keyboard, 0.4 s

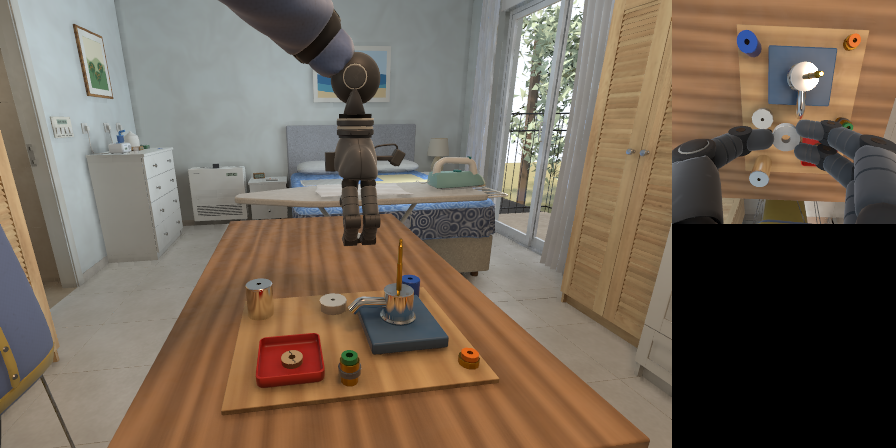R 30 202 587, 0 100 1, 12 1 -99, 24, tips 0 -23 157, 15 23 159, -15 24 160. Base. Camera 1197, 0 28 96, 100 1 0

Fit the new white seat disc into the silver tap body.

> d66 r16 s21 x15
